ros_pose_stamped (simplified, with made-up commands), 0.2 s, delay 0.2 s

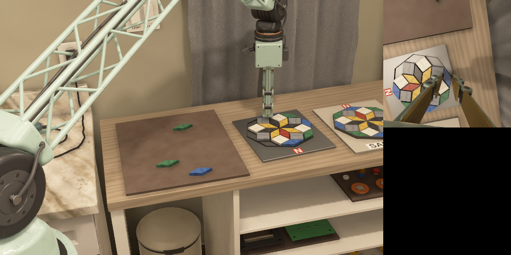R 963 380 47, 0 0 -100, 66 75 0, 33. Camera -43 -733 792, 47 74 -48, 83 -56 -6
pose: {position: {x: 0.9634, y: 0.3796, z: 0.0471}, orientation: {x: -0.351, y: -0.936, z: 0.000, w: 0.000}}
gripper: {position: 0.0327}

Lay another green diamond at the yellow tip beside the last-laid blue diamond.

pose: {position: {x: 0.9533, y: 0.3849, z: 0.0808}, orientation: {x: -0.451, y: -0.892, z: -0.001, w: -0.001}}
gripper: {position: 0.0367}
